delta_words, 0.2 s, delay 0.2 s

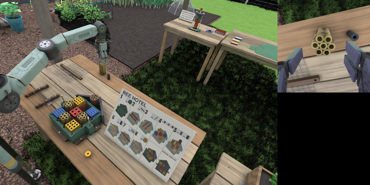R -223 677 1077, -1 100 -2, 63 -1 -78, 76. Base. Camera 821, 7 68 73, 99 -10 0

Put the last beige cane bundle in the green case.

R right 1 down 1 away 2 tipaway 1 ccw 3
